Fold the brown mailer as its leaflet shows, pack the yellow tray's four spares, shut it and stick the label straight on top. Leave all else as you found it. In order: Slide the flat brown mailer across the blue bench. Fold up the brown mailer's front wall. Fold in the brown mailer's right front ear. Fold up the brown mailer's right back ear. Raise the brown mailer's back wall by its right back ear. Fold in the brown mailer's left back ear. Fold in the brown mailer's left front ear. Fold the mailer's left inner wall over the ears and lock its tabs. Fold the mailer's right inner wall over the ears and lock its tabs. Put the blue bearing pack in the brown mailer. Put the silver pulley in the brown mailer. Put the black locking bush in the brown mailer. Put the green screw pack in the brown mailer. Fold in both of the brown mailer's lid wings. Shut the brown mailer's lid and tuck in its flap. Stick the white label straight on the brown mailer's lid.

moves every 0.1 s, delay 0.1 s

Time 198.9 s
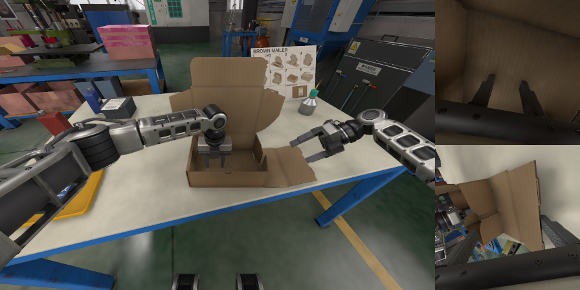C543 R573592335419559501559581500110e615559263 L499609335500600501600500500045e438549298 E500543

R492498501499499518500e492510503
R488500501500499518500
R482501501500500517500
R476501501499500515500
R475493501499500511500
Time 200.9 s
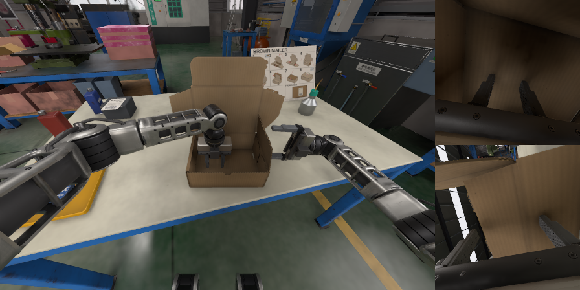C543 R543581335400494500494600500089e601576264 L499609335500600501600500500045e438549298 E500543

R497510502500500493486
R495508502500500485500
R495505502500500482500
R495504502500500481500
R495504502500500481500
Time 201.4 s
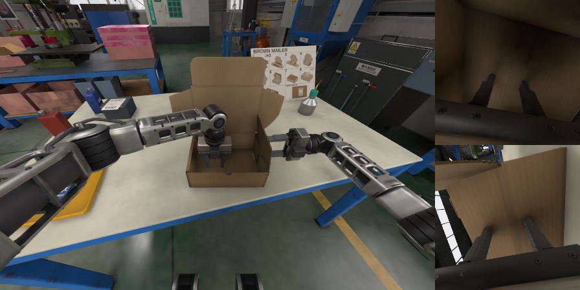C543 R541584335401512500512599500060e604573264 L499609335500600501600500500045e438549298 E500543

R496504502500501481500
R496504502500501482500
R496505502500501482500
R495506502500501482500
R494507502501502481505
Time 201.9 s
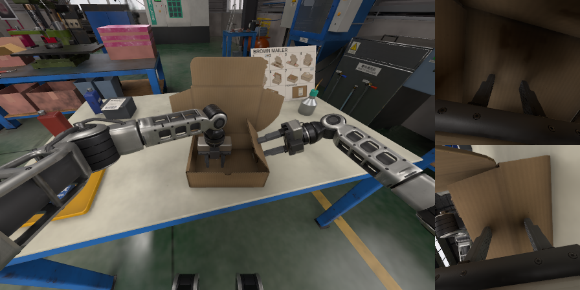C543 R539586335412548501548588500060e609563267 L499609335500600501600500500045e438549298 E500543

R494508503502502481500e503485508
R494508503502503482500
R495510503502503482500
R495512503502503482504
R496514503503502481500
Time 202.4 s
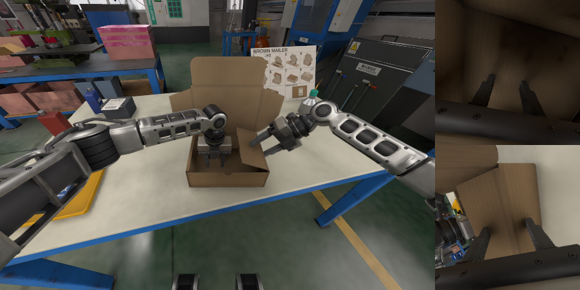C543 R536590336434575508575566500069e609557272 L499609335500600501600500500045e438549298 E500543

R496515503503502481500
R497517503503502482500
R498518503503502482500
R500518503503502481500
R502518502504502481492
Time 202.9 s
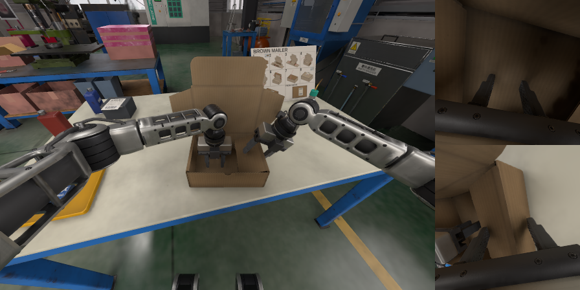C543 R535596337460591514592540500069e605555277 L499609335500600501600500500045e438549298 E500543

R503518502504501481500
R505516503503501481477
R507512503503501481500
R505510503504499483497
R508508503502499487490
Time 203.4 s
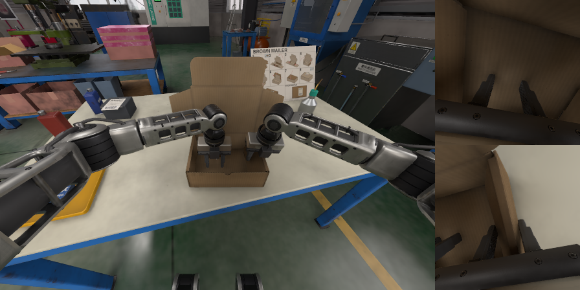C543 R537603337495597522600505499038e598554284 L499609335500600501600500501045e437549298 E500543

R510505502501500492485
R513504502501500491500
R514506502501501488500
R512510502
R509514501500501493490
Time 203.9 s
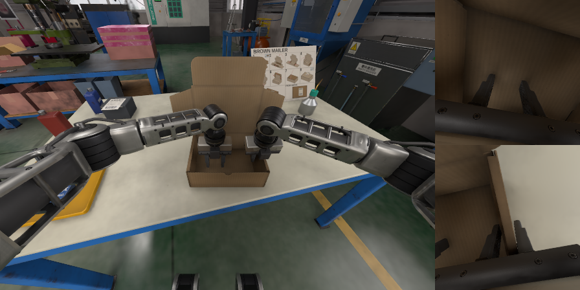C543 R540604338508596525600492501025e597553285 L500609335500600501600500500045e438549298 E500543

R509518501500501494490
R504520501499500495491e496502502
R503518501499500496492
R504518501499501495492
R504518501499501494493
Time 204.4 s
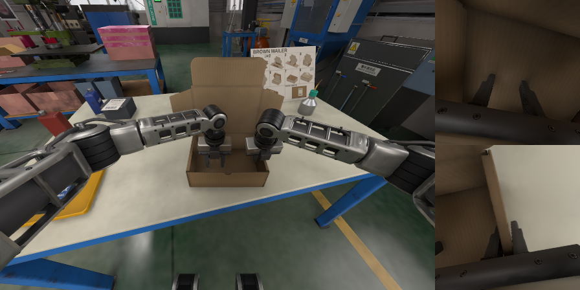C543 R541605338508596526600491501014e597553285 L499609336500600501600500501045e438549299 E500543

R504518501499501494493
hold
hold
hold
hold
R505522501499501492509
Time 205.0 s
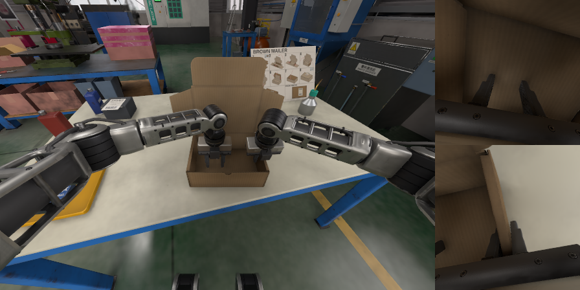C543 R541605338507596526600493501013e598553285 L499609336500600501600500501045e438549299 E500543

R505526501
R504524500498500494509
hold
R503520500498500496509
hold
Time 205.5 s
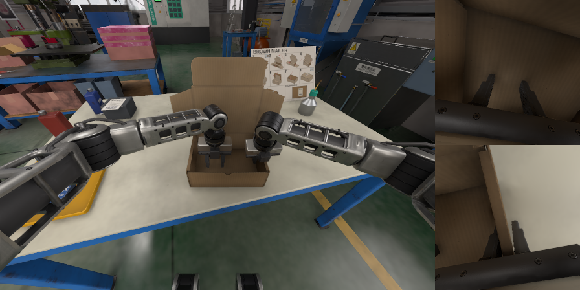C543 R542607339511596527599489500018e596553285 L500609335500600501600500500045e438549299 E500543

R502519500
hold
hold
R502520500499501497522
R502521500
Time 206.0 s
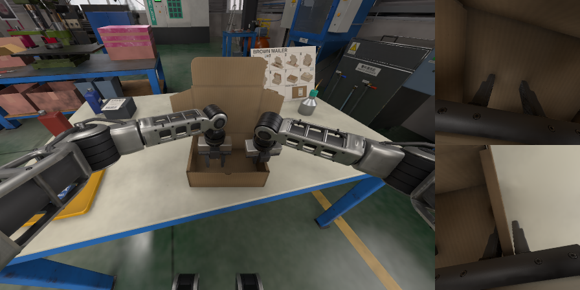C543 R542607339511596526599488501033e596553286 L500609335500600501600500501045e438549299 E500543

R502520500499501498500
R501520501
hold
hold
R501496501 L500491500
R501472501 L500467500
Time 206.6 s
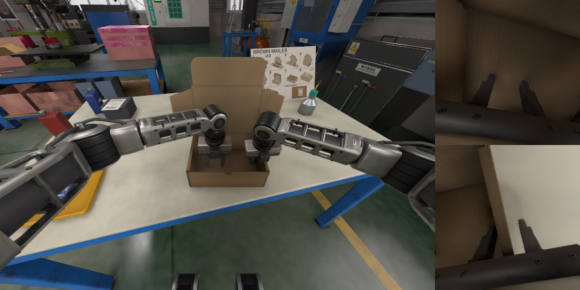C543 R542607338512596524599487501040e596554286 L500609336500600501600500501045e438549299 E500543

R500450502 L500446501e495472505
R501444500502499500505 L497444498e494471504
R506452502500494501500 L486455496e485477501
R510461504500488501500 L472468493499499500500
R513472504500484502500 L458482489499497500500
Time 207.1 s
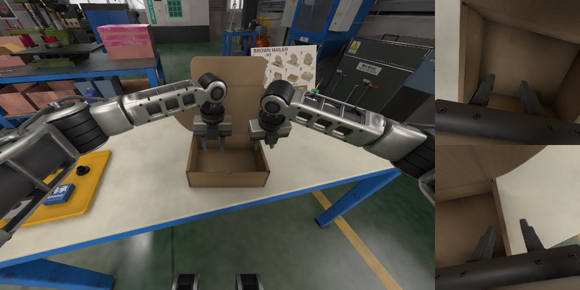C543 R543585338512596525599487504045e597544287 L497586334500600501600500500045e433537299 E500543

R514482505499482502500 L450495487500497500500
R515487505499481502500 L446502486500498500500
R515488505499480503500 L446502486499498500500
R515489504499481503500 L446502486499497500500e456499474
R514488504499481503500 L446503487500497501535e457498470
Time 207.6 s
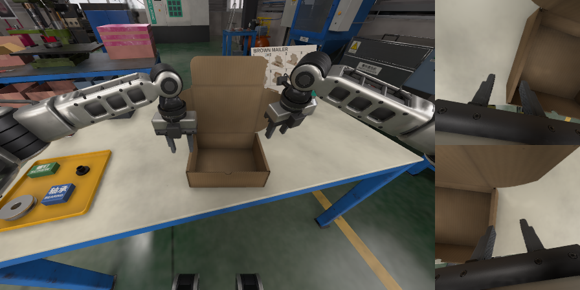C543 R551574340499597526593491537045e606539282 L471581327501600500600499505045e409537291 E500543

R513488504499480502500 L446505486500497501500e461498468
R514488504499481502500 L447506486
R514488503499481502500 L447507487499498500500
R514488503500481503500 L447507487500497500500
R514489503500480503500 L447508486500497500500
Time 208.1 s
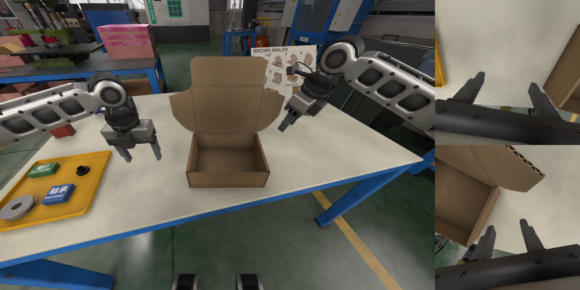C543 R559566342484597521571497570045e611536277 L439584319500600500599500510080e384536268 E500543

R514489503499480502500 L446507487
R514488503499481502500 L446507487499498500500
R514488503499481502500 L447507487500497500500
R515487503499481502500 L447507486500497501500
R515487503499481502500 L446508486500498501500
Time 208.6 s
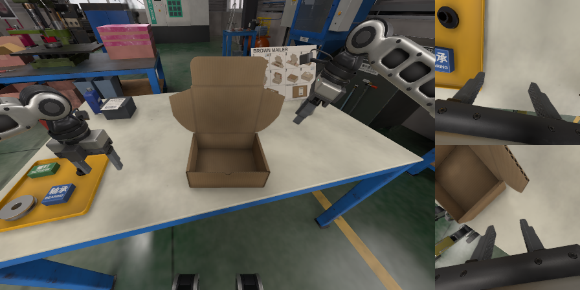C543 R567560344473596511542501591045e610534278 L410588312501600500599499515080e374534246 E500543

R515487503500481502500 L446508486500498500500
R515487503500480503500 L447507486500497500500
R516487503499480503500 L447507487
R516487503499482502500e492484508 L450507488500498501500e499496489
R510492502500489501500e496486504 L469504492
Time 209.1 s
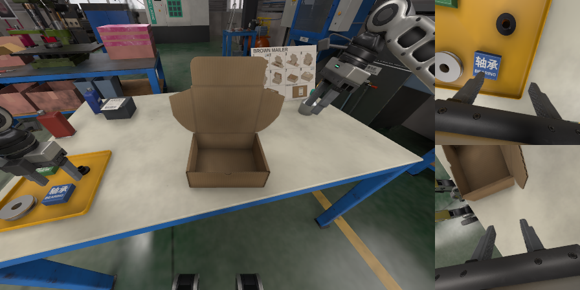C543 R575552345466594499507504600045e607528282 L380592305500600500598500519080e371530232 E500543

L490501497
hold
hold
hold
L500500500
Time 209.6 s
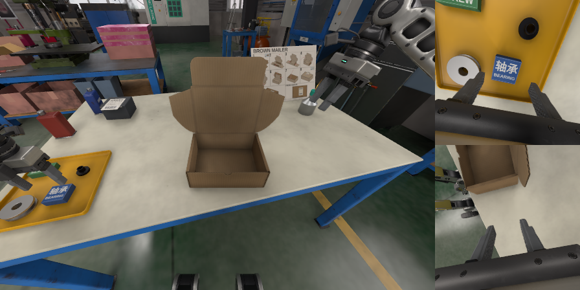C543 R577551346466594497500504600045e606527282 L375593303500600500598500520080e371530231 E500543

R500500499
R500499499 L500500499
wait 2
L500500500
hold
L499512500500500500503
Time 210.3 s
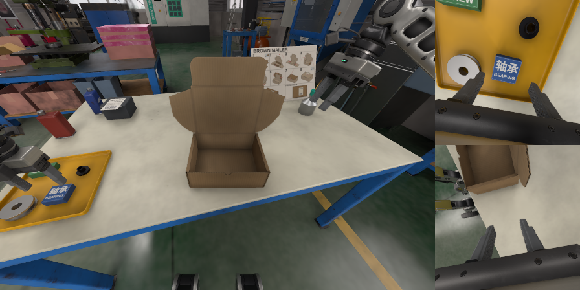C543 R577551345466594497500503600045e607527281 L375593303500600500598500520080e371529231 E500543

L498534500500501500500
L498542500
L499533500
L500519500500500500500
L500508500
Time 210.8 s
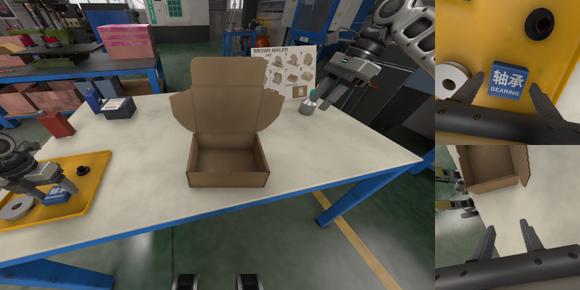C543 R577551345466594497500503600045e607527281 L375608303500600500598500519083e372532234 E500543

hold
hold
L500499500500500500497
hold
L500500500500500500497
hold
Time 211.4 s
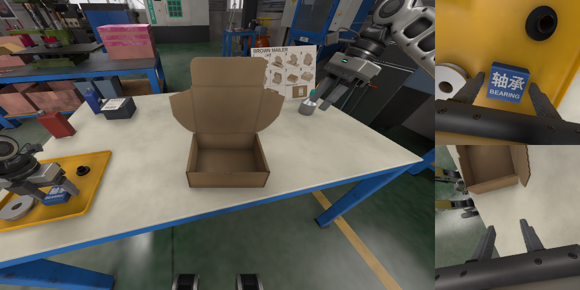C543 R577551345466594497500503600045e607527281 L375609303500600500598500519080e372532234 E500543

L500500500500500500497
hold
L500500500500500500497
hold
L500500500500500500497
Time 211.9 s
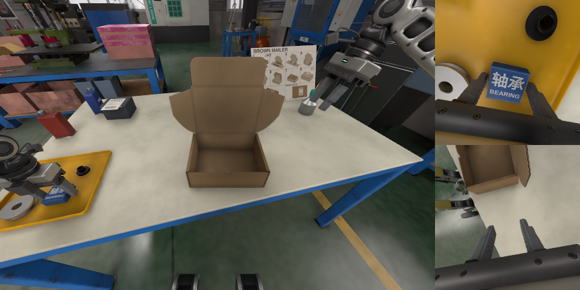C543 R577551345466594497500503600045e607527281 L375609303500600500598500519071e372532234 E500543

hold
L500500500500500500497
hold
L500500500500500500497
hold
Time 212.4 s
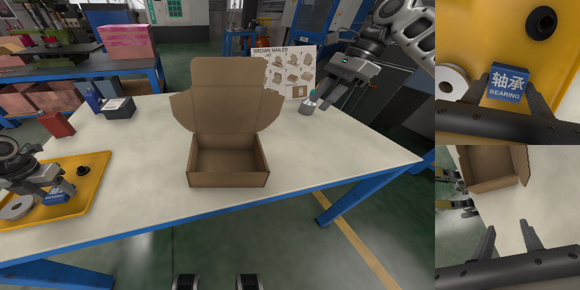C543 R577551345466594497500503600045e607527281 L375609303500600500598500519062e372532234 E500543

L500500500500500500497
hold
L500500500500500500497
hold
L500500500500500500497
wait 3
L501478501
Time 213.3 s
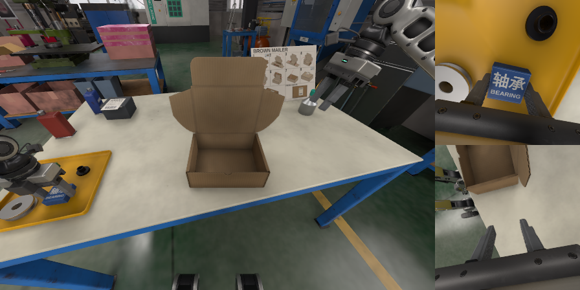C543 R577551345466594497500503600045e607527281 L375609303500600500598500519057e372532234 E500543

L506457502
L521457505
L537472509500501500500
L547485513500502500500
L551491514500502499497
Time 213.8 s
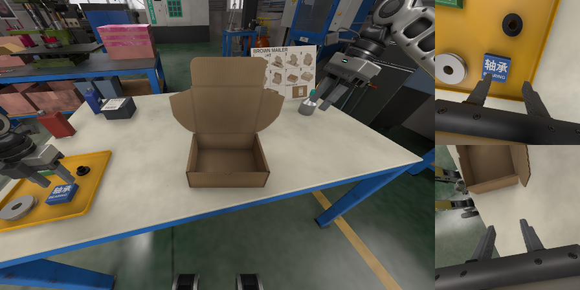C543 R577551345466594497500504600045e607527281 L389592307499600500598500517055e372532236 E500543

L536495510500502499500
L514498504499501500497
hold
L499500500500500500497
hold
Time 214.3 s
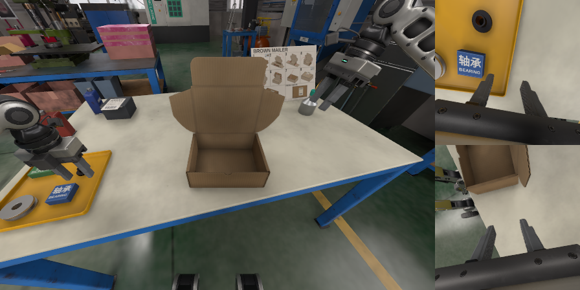C543 R577551345466594497500503600045e607527281 L398590309500600500599500516046e373533242 E500543

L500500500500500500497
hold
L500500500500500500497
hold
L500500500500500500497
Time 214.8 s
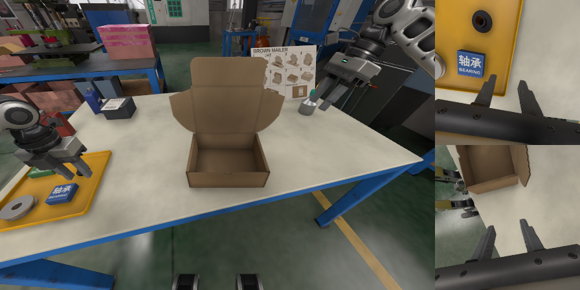C543 R577551345466594497500503600045e607527281 L398590309500600500599500516040e373533242 E500543

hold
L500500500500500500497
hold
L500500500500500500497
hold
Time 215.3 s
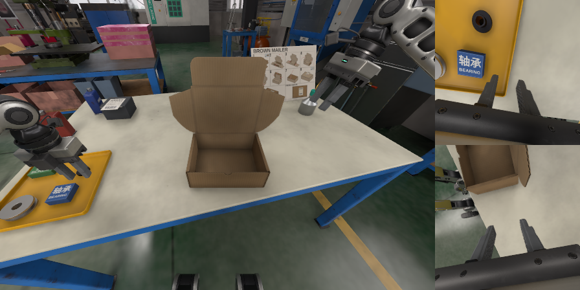C543 R577551345466594497500504600045e607527281 L398590309500600500599500516031e373533242 E500543

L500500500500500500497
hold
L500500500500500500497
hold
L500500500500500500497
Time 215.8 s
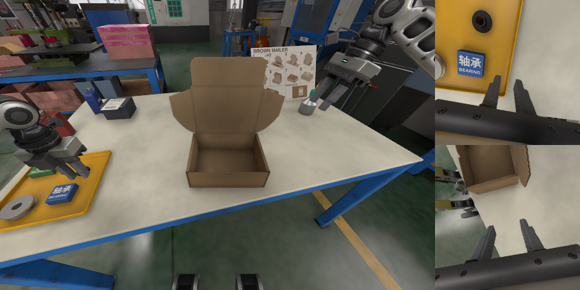C543 R577551345466594497500503600045e607527281 L398590309500600500599500516025e373533242 E500543

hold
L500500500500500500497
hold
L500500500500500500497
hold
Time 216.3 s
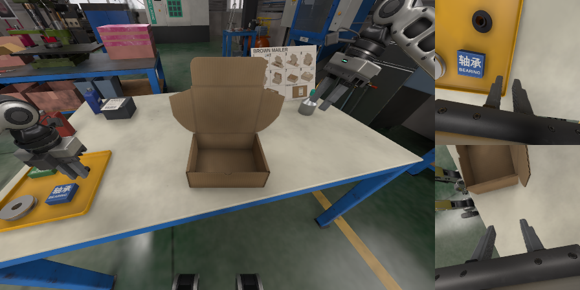C543 R577551345466594497500503600045e607527281 L398590309500600500599500516016e373533242 E500543

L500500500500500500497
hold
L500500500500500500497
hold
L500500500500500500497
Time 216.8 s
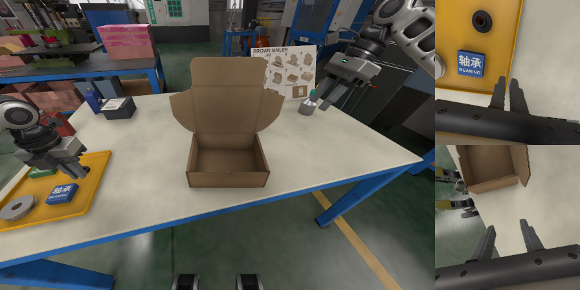C543 R577551345466594497500503600045e607527281 L398590309500600500599500516009e373533242 E500543

hold
L492502498500499500540
L477504494500498500540
L466505490500498500540
L463506489500498500538
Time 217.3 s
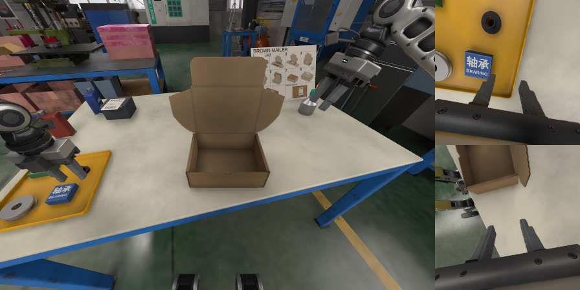C543 R577551345466594497500504600045e607527281 L391592307500600500598500518058e372533239 E500543

L466510491500498500500
L472517493500498500500
L482523495
L492529498
L499528500
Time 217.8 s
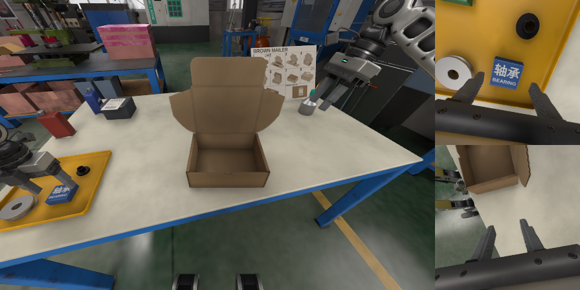C543 R577551345466594497500503600045e607527281 L377602304500600500598500520081e372531233 E500543

L501523500
L500514500
L500506500
L500501500
hold
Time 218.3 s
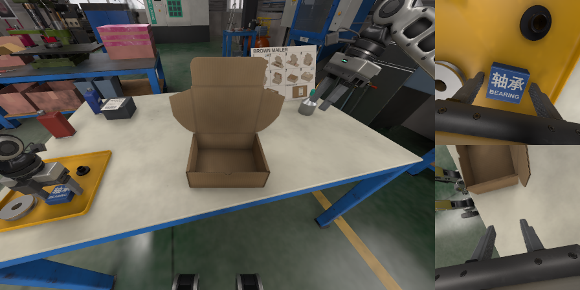C543 R577551345466594497500503600045e607527281 L377609304500600500598500520081e372533235 E500543

L500500500500500500496
hold
L500500500500500500496
hold
L500499500500500500496
hold
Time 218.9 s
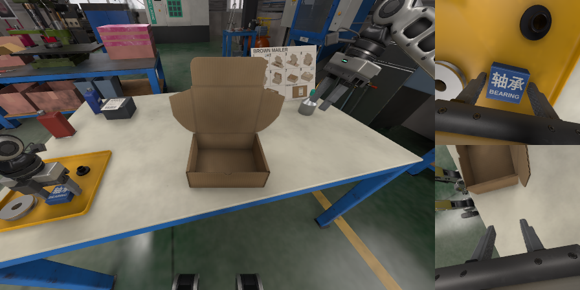C543 R577551345466594497500503600045e607527281 L377609304500600500598500520070e372533235 E500543

L500500500500500500496
hold
L500500500500500500496
hold
L500500500500500500496
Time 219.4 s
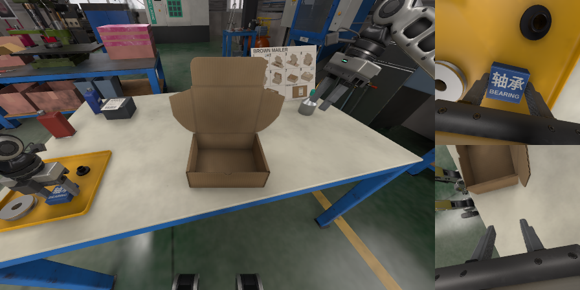C543 R577551345466594497500503600045e607527281 L377609303500600500598500520062e372533235 E500543

hold
L500500500500500500496
hold
L500500500500500500496
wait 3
L501478501
L506458502
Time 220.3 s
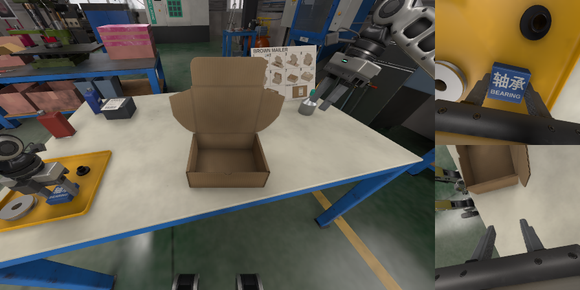C543 R577551345466594497500504600045e607527281 L377606304500600500598500520057e372532234 E500543

L520457506500501500500
L535471511500502500500
L545483515500502500500
L549489516500502500500
L551492516500502499500
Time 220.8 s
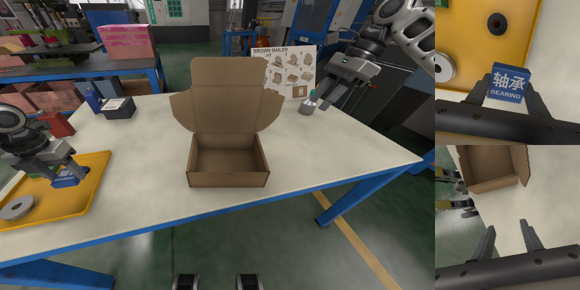C543 R577551345466594497500504600045e607527281 L393591309499600500598500518057e372533238 E500543

L550493516500502499500e509509532
L550493517500503500500e512506536
L551493517500503500500
L551493516500502500500
L550492516500502500500
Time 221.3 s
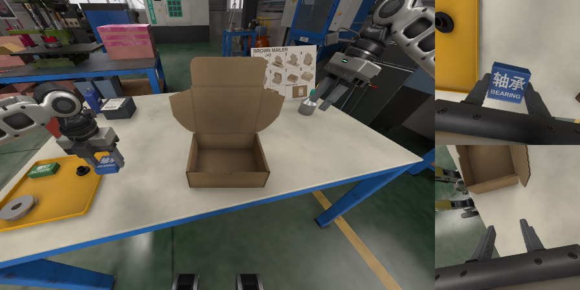C543 R577551345466594497500504600045e607527281 L421588317500600500599500513057e378538257 E500543

L550492516500502499500
L550493516500503499500
L550493516
L550493516501502500500
L550494516501503500500
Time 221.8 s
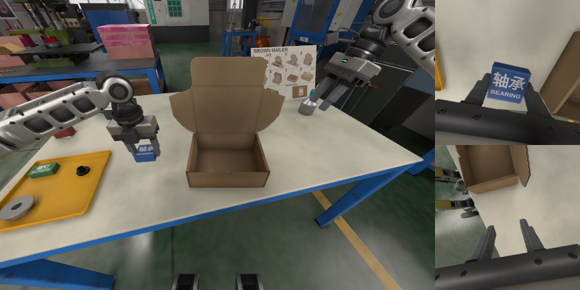C543 R577551345466594497500503600045e607527281 L451583327500600500600500509057e397541281 E500543

L550496517500503500500e540497531
L550498516500503500500e542497528
L551498516e543497524
L551500516501502499500e545498521
L550500516500503499500e547496518
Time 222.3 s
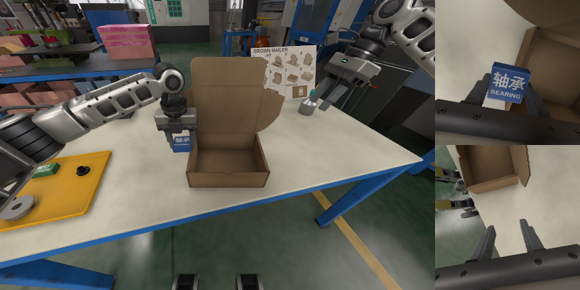C543 R577551345466594497500503600045e607527281 L478582336500600500600500504057e420540295 E500543

L549503516500503500500e548496514
L546509515501503500500e546498510
L532526510
L515542505
L503549502
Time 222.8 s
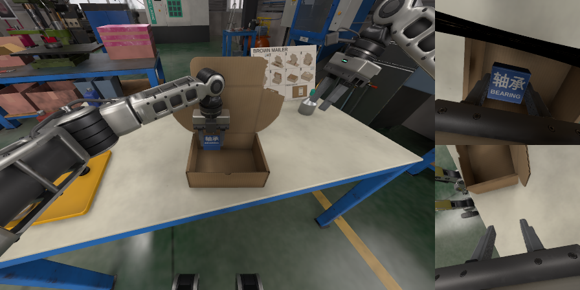C543 R577551345466594497500504600045e606527281 L498593342500600500600500501057e440543299 E500543

L500546501
L500534500
L500521500
L500510500
hold
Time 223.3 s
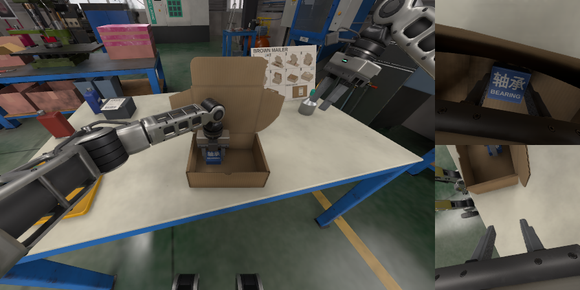C543 R577551345466594497500503600045e607527281 L498609342500600500600500500057e441551297 E500543

hold
L499501500500500500513
hold
hold
hold
L501487500
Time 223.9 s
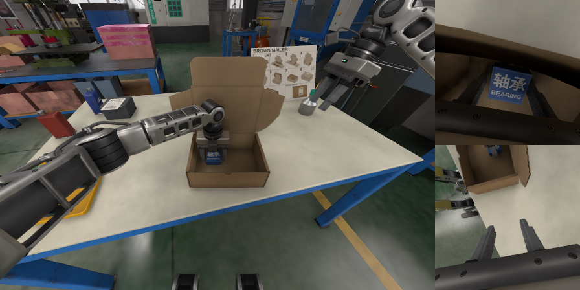C543 R577551345466594497500504600045e607527281 L498609342500600500600500500070e441551297 E500543

L501465500
L499449500e494473506
L497446499
L486455495499498500500
L469471489499495500500
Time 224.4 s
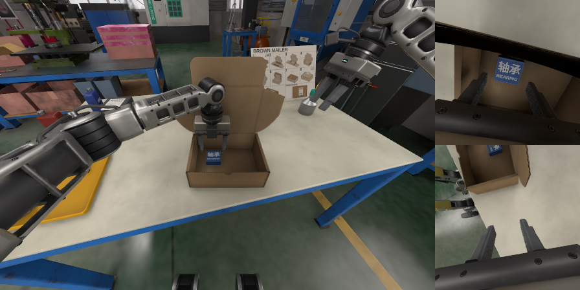C543 R577551345466594497500503600045e607527281 L497588342500600501600500501070e437540300 E500543

L454486485500492500500
L449495483500491500500
L449499482500491500500
L449501482499492500500
L448501482499492500518e456499476
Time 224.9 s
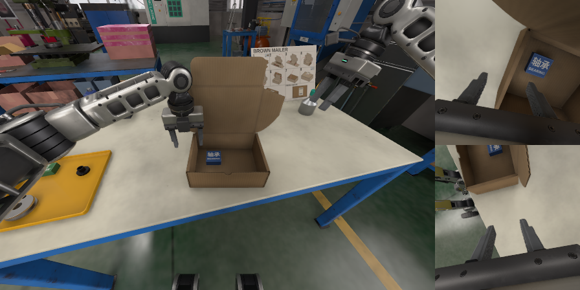C543 R577551345465594497500504600045e607527281 L475582334500600501599500514070e416541294 E500543

L448502482499492500500
L448503482500493500500
L449504482500494500500
L449505483499494501500
L449505483499494501500
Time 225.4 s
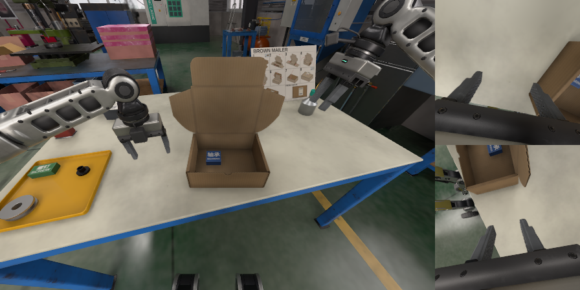C543 R577551345466594497500504600045e607527281 L447583324501600501596499527088e393541277 E500543

L449505483500494500500
L449505482500494500500
L449505482500494500500
L449505483500494500500
L448505483499494500500
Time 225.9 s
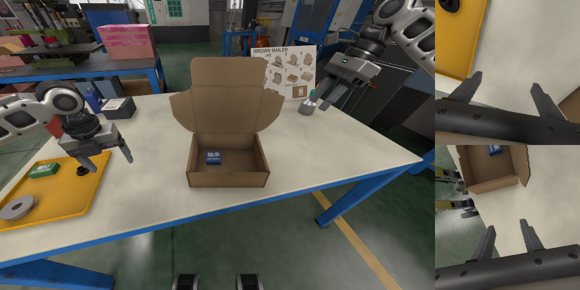C543 R577551345466594497500504600045e607527281 L419586315500600500592500538088e378538256 E500543

L449505483499495500500
L449505483500495501500
L449505482500494501500
L449505482500494500500
L449505482500494500500
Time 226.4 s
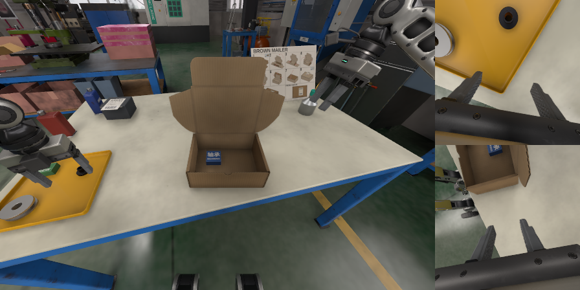C543 R577551345466594497500503600045e607527281 L388589305500600500587500549088e371530233 E500543

L449506482500494500500
L448505483500494501500
L448505483500494501500
L449505483500494500500
L461504486500496500500
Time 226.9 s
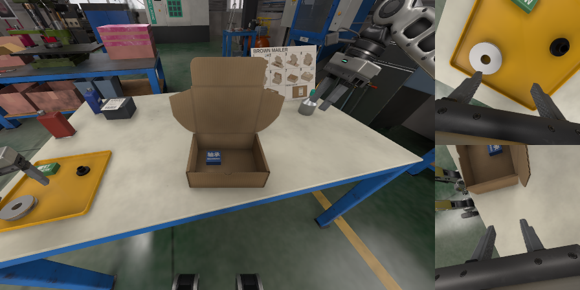C543 R577551345466594497500503600045e607527281 L363592296500600500582500557088e371526225 E500543

L482502493
L496500498500499501500
hold
hold
L501523501
